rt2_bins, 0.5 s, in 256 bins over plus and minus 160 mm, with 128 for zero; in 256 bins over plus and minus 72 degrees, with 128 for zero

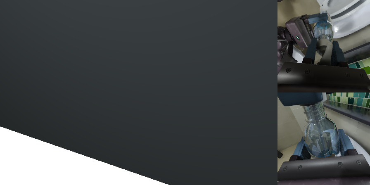R 640 -188 64, 93 36 0, 36 -93 1, 61. L 634 -192 154, 0 1 -100, 100 -2 0, 32. Camera 1535 -676 911, -80 24 -55, 32 95 -5

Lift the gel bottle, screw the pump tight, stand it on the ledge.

0 128 128 128 128 128 128 106 128 128 128 128 128 128 255
